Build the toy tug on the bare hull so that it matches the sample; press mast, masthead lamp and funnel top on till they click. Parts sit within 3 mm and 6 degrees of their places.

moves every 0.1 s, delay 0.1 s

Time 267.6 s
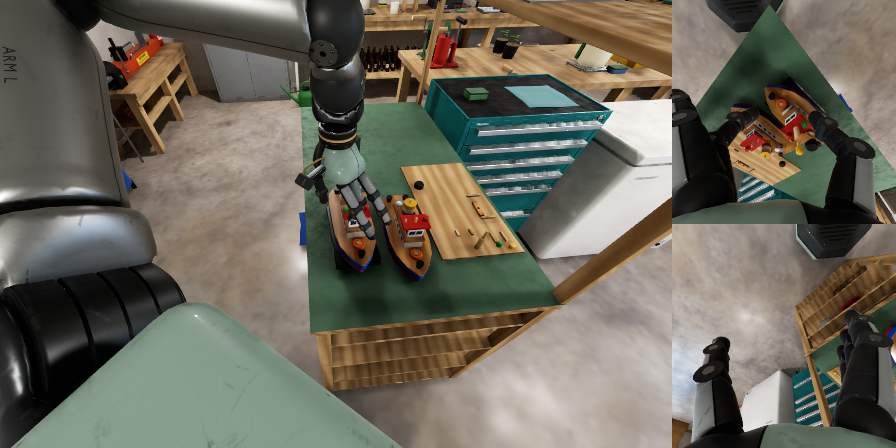C548 R627583243500600500416500554126t500425645i523574647m500574647r477574647e609495171 L498593343500600500425500566058t500539645i523399631m500463647r477398629e427506333 E533548

B538444518
B539443519
B538446519
B536448517
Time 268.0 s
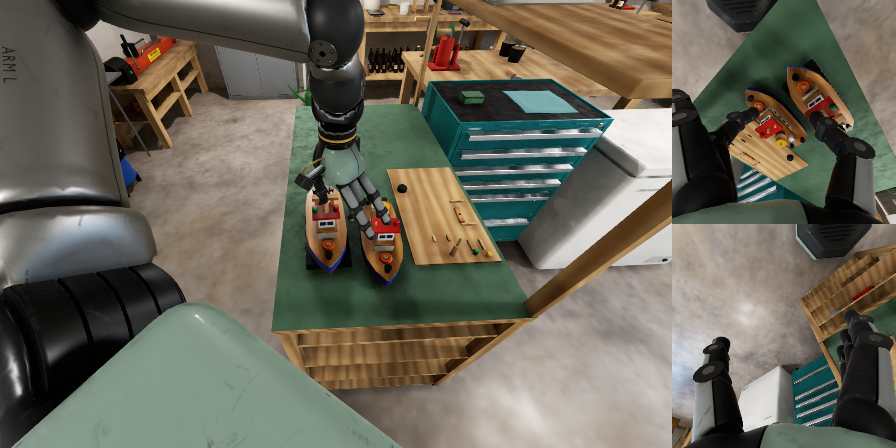C548 R627583243500600500416500554126t500425645i523574647m500574647r477574647e609495171 L498593343500600500425500566058t500539645i523399631m500463647r477398629e427506334 E533548

B534450517
B531455516
B527460513
B522466511
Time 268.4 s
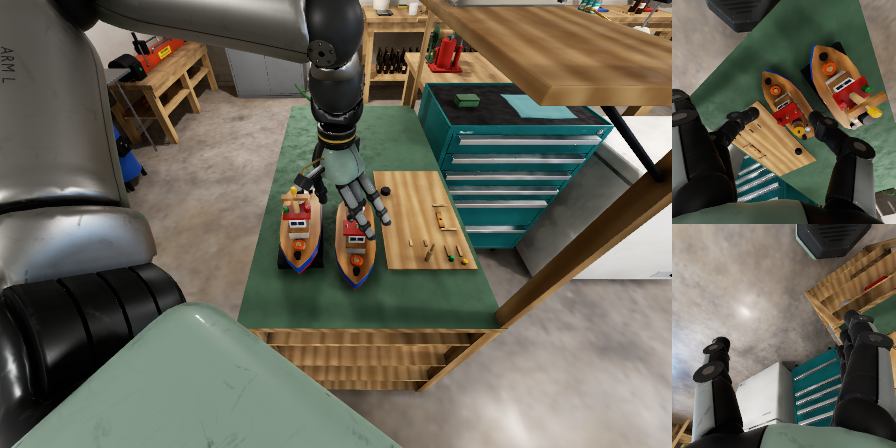C548 R627584243500600500416500554126t500425645i523574647m500574647r477574647e608495170 L498593343500600500425500566058t500539645i523399631m500463647r477398629e426506333 E533548

B518473509
B513481507
B508489504
hold
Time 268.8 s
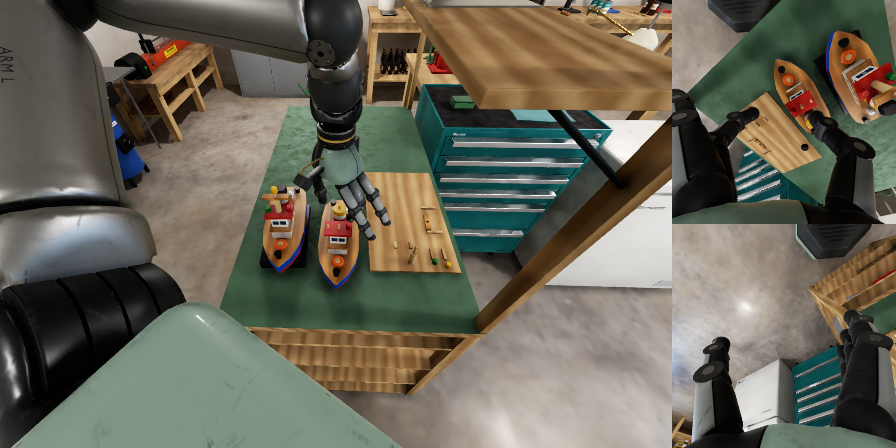C548 R626584243500600500416500554126t500425645i523574647m500574647r477574647e608495171 L498593343500600500425500566058t500539645i523399631m500463647r477398629e425506333 E533548

hold
hold
hold
hold
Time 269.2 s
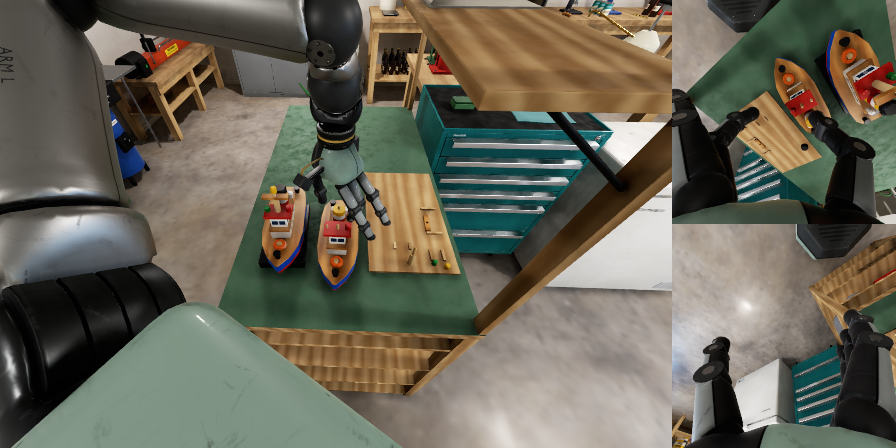C548 R627583242500600500416500554126t500425645i523574647m500574647r477574647e610495170 L498593343500600500425500566058t500539645i523399631m500463647r477398629e427506333 E533548

hold
hold
hold
hold
